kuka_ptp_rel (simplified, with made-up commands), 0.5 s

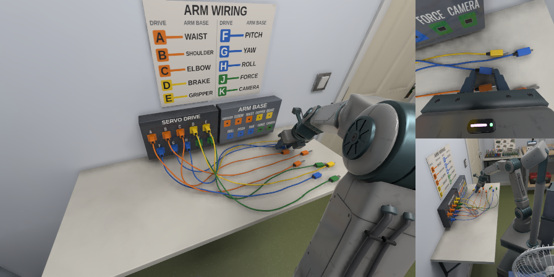R joints 27 15 11 103 21 38 -45, 605 -109 20, 48 13 -87, 26 -97 0, 41. Torso joints 356. Base. Head 6 36. Camera 11 159 463, 81 9 -58, 11 -99 0

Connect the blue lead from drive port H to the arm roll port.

PTP_REL {A1 -2.19, A2 -2.57, A3 -1.94, A4 -0.34, A5 -2.98, A6 1.11, A7 7.81}
